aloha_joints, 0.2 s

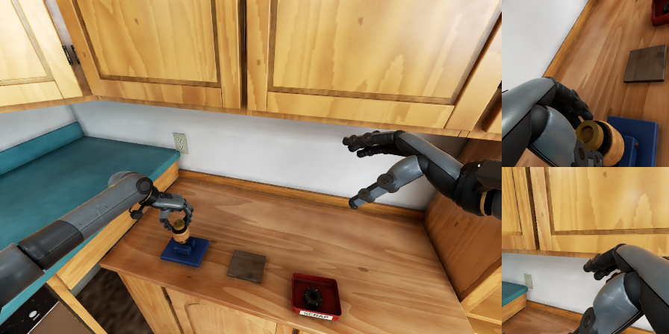R joints 31 58 -2 128 -108 56 -124, 478 -45 514, 19 75 -64, 92 9 38, 96, tips 17 -13 122, 29 106 123, 6 107 125, -18 107 121. L joints 6 65 -7 97 85 -61 -34, 539 421 156, -2 1 -100, -76 65 2, 39, tips 16 -18 124, 26 -74 125, 6 -74 125, -13 -41 58. Torso joints 691. Base. Camera 134 29 723, 79 26 -55, 31 -95 0
[0.106, 1.136, -0.123, 1.693, 1.482, -1.073, -0.595, 0.41, 0.016, -0.018, 0.124, 0.026, -0.074, 0.125, 0.006, -0.074, 0.125, -0.013, -0.041, 0.058, 0.539, 1.020, -0.032, 2.237, -1.881, 0.981, -2.165, 1.00, 0.017, -0.013, 0.122, 0.029, 0.106, 0.123, 0.006, 0.107, 0.125, -0.018, 0.107, 0.121, 0.691, 0.000, 0.000, 0.000]

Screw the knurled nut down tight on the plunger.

[-0.030, 1.073, -0.085, 1.865, 1.048, -0.968, 0.024, 0.43, 0.017, -0.018, 0.124, 0.026, -0.076, 0.125, 0.006, -0.074, 0.125, -0.013, -0.040, 0.063, 0.540, 1.019, -0.033, 2.237, -1.883, 0.982, -2.164, 1.00, 0.017, -0.013, 0.122, 0.029, 0.106, 0.124, 0.006, 0.107, 0.125, -0.018, 0.107, 0.121, 0.691, 0.000, 0.000, 0.000]
